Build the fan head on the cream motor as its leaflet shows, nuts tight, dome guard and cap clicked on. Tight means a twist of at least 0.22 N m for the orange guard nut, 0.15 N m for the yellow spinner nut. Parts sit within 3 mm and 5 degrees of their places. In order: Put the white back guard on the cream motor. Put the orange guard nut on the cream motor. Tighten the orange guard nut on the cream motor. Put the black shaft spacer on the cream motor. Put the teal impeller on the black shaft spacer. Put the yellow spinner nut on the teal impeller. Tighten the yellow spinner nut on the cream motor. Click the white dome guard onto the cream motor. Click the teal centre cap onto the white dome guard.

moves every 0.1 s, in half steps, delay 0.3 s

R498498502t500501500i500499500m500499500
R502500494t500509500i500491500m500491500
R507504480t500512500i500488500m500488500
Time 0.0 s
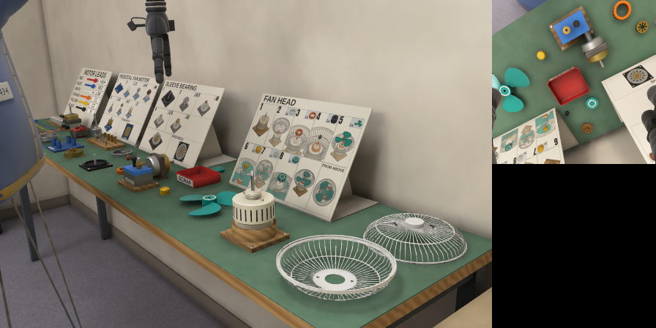C516 R438539624500600500490500600152t500408677i515590678m485590678e447428516

R516508463t500511500i500489500m500489500
R522512449500498498500t500508499i500490499m500490499
R531516425498492498500t500506500i500489500m500489500e511504432
R538522400496486496500t500506500i500489500m500489500e508502412
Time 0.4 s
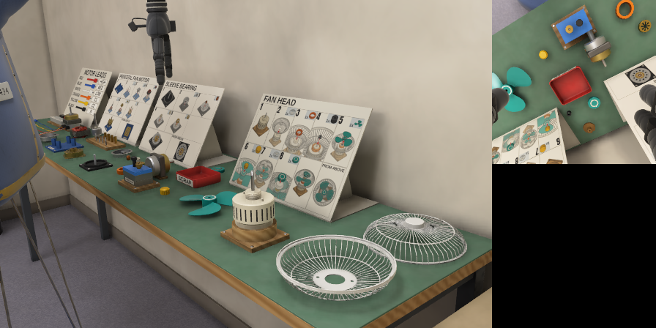C516 R439540621500600500490500600139t500418677i515580679m485580679e448429514

R545526382496484494500t500506500i500489500m500489500e506504398
R545528380496480494500t500507500i500489500m500489500e504506398
R545530378494478494500t500508500i500489500m500489500e500506400
R541532382494476492500t500508500i500489500m500489500e496508406
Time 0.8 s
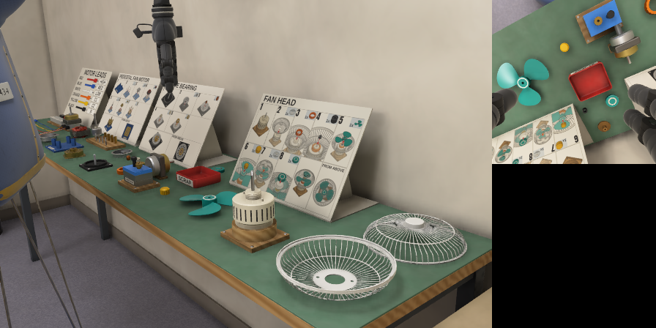C516 R447544603502600499483501599118t500427677i515567678m485567678e450430500

R541532382492474492500t500509500i500488500m500488500e492510406
R541532380490472492500t500509500i500488500m500488500e490512407
R543532382490472492500t500509500i500488500m500488500e488514409
R545532380490470492500t500509500i500488500m500488500e486516407
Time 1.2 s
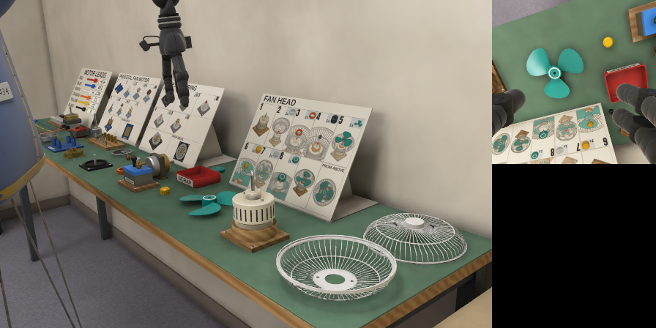C516 R457551577507600498467505594096t500436677i515554678m485554678e450431478

R543534382490470492500t500509500i500488500m500488500e486520411
R545534382488470489500t500511500i500488500m500488500e484526411
R547536384488470489500t500511500i500487500m500487500e482530413
R549538384488470491500t500512500i500489500m500489500e482534411
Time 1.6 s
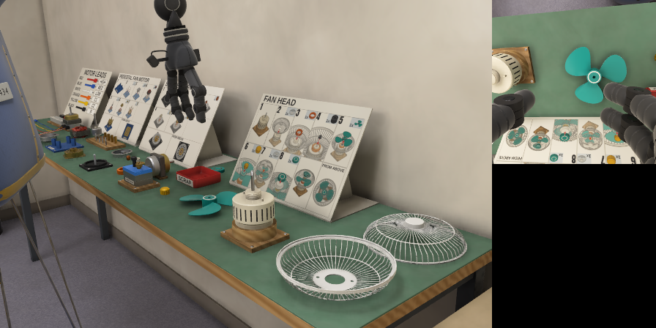C516 R467558551513599494448512585070t500447677i515540678m485540678e448434458

R551538386488472491500t500512500i500494500m500494500e482536415
R553540386486474491500t500513500i500496500m500496500e482542415
R555540388486474493500t500513500e479546419
R559542390488474493500t500505499i500495499m500495499e477550419
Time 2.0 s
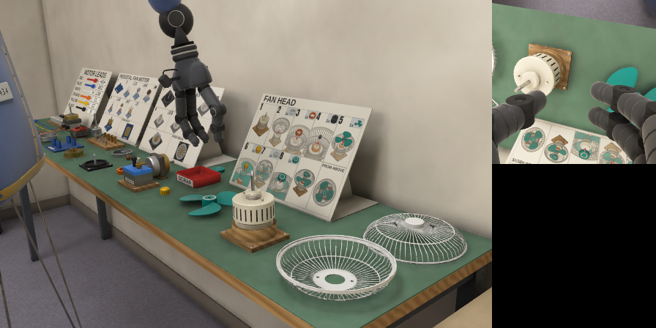C516 R477566529520598492433520572046t500458677i515527678m485527678e444440438

R561546395488476493500t500513495i500488496m500488496e479552423
R563552395488478493500t500502500i500501500m500501500e481556429
R566556401490482494500t500501501i500504501m500504501e485558437
R568560407490484494500e488560443
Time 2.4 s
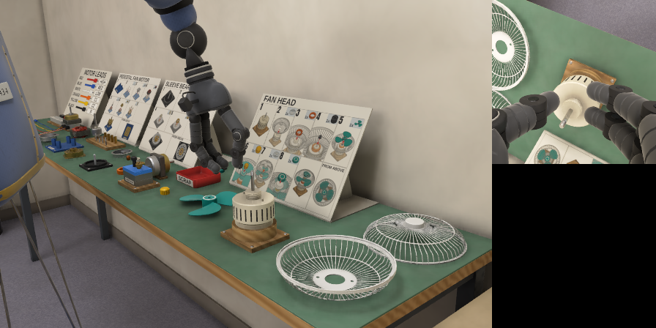C516 R490576503526596488421528554027t500473677i515522678m485522678e439449421

R564566419492488494500e496560456
R555566436e501554470
R540554460498498496500e507550480
R523534483e509546484
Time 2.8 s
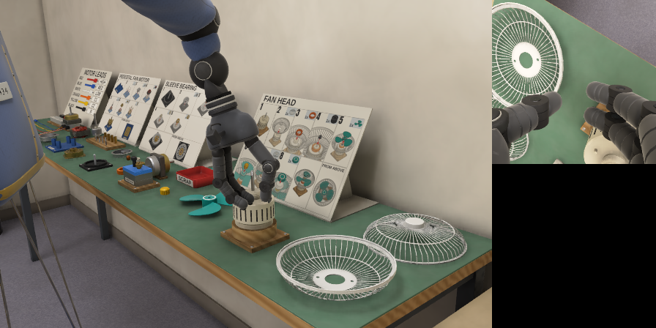C516 R503587484530595486415533542025t500475677i515523678m485523678e436460408

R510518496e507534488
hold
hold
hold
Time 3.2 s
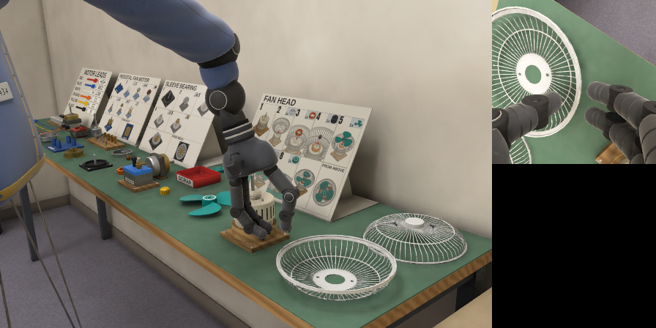C516 R512599474531594486414535539026t500475677i515523678m485523678e437470403

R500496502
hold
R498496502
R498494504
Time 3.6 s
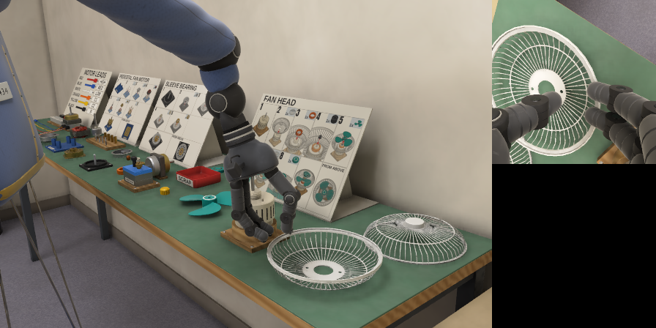C516 R512600474532594486415535539026t500475677i515523678m485523678e437471403

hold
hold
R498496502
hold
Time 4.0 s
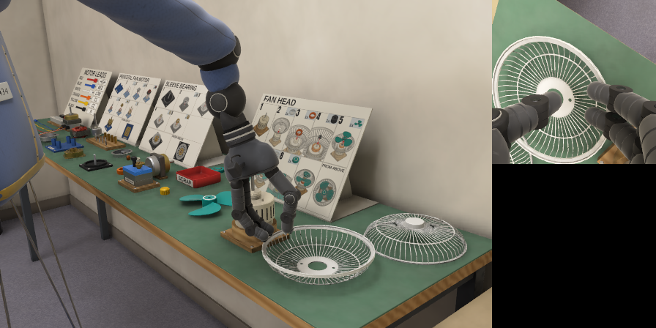C516 R512600474532594486415535539026t500475677i515523678m485523678e437471403

R494496504500496500500
R484500509500486500500e489530476
R471504513500474502500e480554457
R461514516500462502500e471574441
R461520516500458500500e470564449
R473532513500468498500e479550465
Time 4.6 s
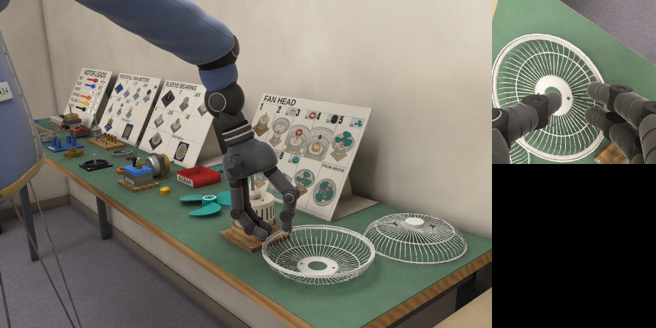C516 R512600475532594486414535537026t500475677i515523678m485523678e436473401

R492538510500480498500e493542482
R506544506500490500500e503548488
R510542502t500505500i500495500m500495500e505556488
R510534500e503548488
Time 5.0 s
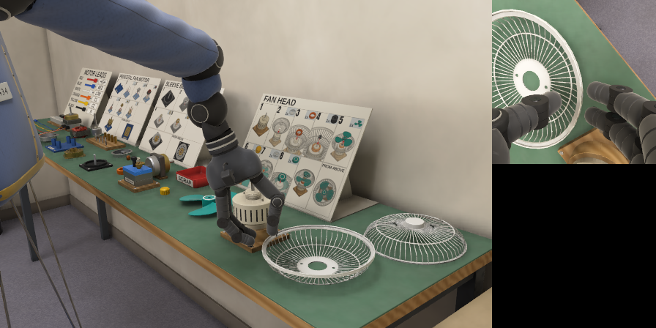C516 R505605478535594495407535511026t500475677i515523678m485523678e431484392

R506522500t500505500i500495500m500495500e500530492
R502508502t500505500i500495500m500495500e498508496
Rt500505500i500495500m500495500e498502498
Rt500505500i500495500m500495500
